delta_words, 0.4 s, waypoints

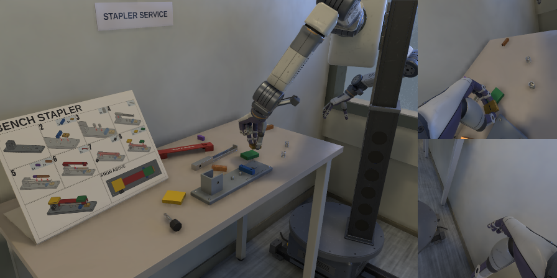R 710 630 1861, 0 100 0, -98 0 17, 96, tips 15 -12 123, 21 106 124, 4 106 125, -13 107 122, -28 104 102. L 158 468 1101, 0 100 0, 29 0 -96, 21, tips 15 -26 124, 23 -62 126, 7 -62 125, -10 -43 56, -22 -42 51. Base. Camera 1339, 0 38 93, 100 0 0

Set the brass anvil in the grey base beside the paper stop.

R right 0 L left 9 down 13 near 62 tipaway 1 ccw 24 close 15t502483495i499509498m499508496r500500500l500500500 B500500500
